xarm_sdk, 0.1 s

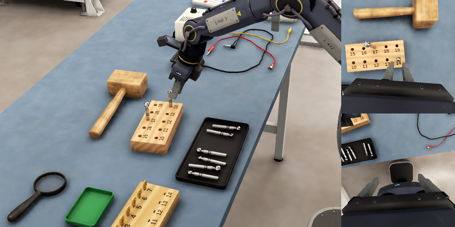R 375 38 291, 0 0 -100, 0 -100 0, 110. L 627 214 93, 34 1 -94, 2 -100 0, 22. Camera 60 1336 872, 38 -73 -56, -90 -44 -5
right.set_servo_cartesian([375.1, 38.2, 290.7, 179.9, 0.1, 0.0])
right.set_gripper_position(850)
left.set_servo_cartesian([626.5, 214.2, 93.0, -180.0, -20.1, 1.4])
left.set_gripper_position(170)

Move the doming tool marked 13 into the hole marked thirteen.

right.set_servo_cartesian([375.0, 38.1, 290.7, 180.0, 0.1, 0.0])
left.set_servo_cartesian([627.9, 214.0, 87.6, -180.0, -20.1, 1.4])
